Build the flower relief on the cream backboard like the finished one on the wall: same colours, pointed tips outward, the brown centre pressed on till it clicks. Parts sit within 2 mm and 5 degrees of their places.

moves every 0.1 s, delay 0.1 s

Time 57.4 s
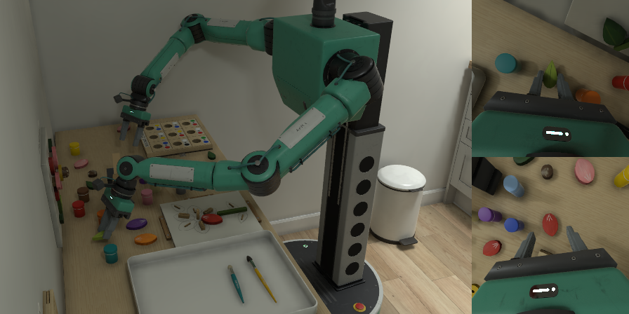C528 R397717679473591468424500565066e458631770 L401725552458586473447501585029e514671545

L534477514500517499500
L536486516500519499500
L536491516501519500500
L536494516501519500500
L537496516501519499500
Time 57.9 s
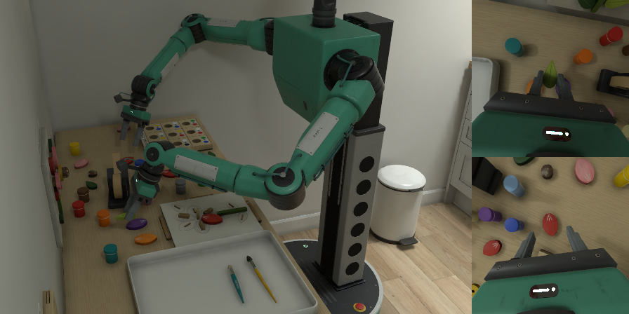C528 R398717679473591468424500565066e458631770 L419715560451586487475500597029e529672529

L537498516500519499500
L537499516500519500500
L537500516501520500500
L537499516501519500500
L538499516500519500500
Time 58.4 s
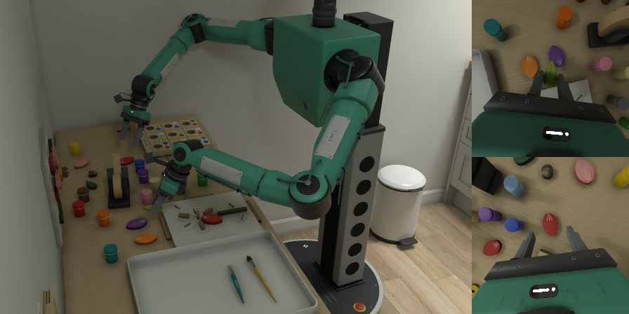C528 R398717679473591468424500565066e458631770 L438714569450586505510500599029e544672519

L538500516500519499500e521493485
L537500516501519499500e519492486
L537499516501519500500
L538499515500519500500
L538500515500519500500
